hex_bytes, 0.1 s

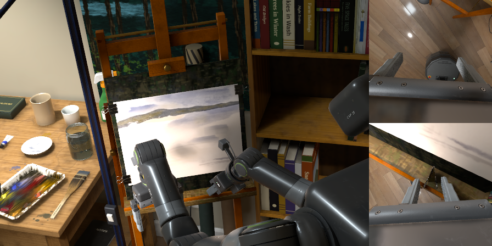R -24 1153 1423, -45 75 48, 76 4 65, 42. L -179 1090 1240, 0 100 0, 89 0 46, 110. Camera 2138, -6 54 84, 99 10 0

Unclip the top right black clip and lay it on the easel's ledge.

8008008008008008009D8800800800800800800000
